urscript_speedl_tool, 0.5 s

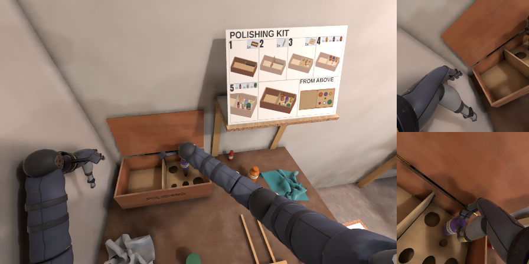R -72 675 502, 0 100 5, -17 -5 98, 15, tips 15 30 124, 24 60 126, 6 61 125, -10 43 56, -22 42 51. L -381 531 339, 0 100 0, 17 0 -99, 96, tips 15 12 123, 21 -106 124, 4 -106 125, -13 -107 122, -28 -104 102. Base. Head -10 44. Camera 808, 0 70 72, 100 0 0

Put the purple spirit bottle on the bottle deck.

speedl(in_tool([0.000, -0.001, 0.033, 0.00, 0.00, 0.00]), a=5) # right
rq_move(253) # right
set_thumb([0.000, 0.000, 0.000]) # right
set_index([0.000, 0.000, 0.000]) # right
set_middle([0.000, 0.000, 0.000]) # right
set_ring([0.000, 0.000, 0.000]) # right
set_little([0.000, 0.000, 0.000]) # right
speedl(in_tool([0.000, 0.000, 0.000, 0.00, 0.00, 0.00]), a=5) # left
rq_move(0) # left
set_thumb([0.000, 0.000, 0.000]) # left
set_index([0.000, 0.000, 0.000]) # left
set_middle([0.000, 0.000, 0.000]) # left
set_ring([0.000, 0.000, 0.000]) # left
set_little([0.000, 0.000, 0.000]) # left
set_base([0.000, 0.000, 0.000])
set_head([0.00, 0.00])
